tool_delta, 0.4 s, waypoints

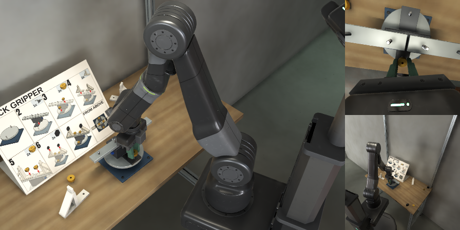R -129 1038 853, 0 100 0, 50 0 87, 25. Base. Camera 1131, 0 71 70, 100 0 0

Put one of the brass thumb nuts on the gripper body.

R500499502500500500475 B500500500
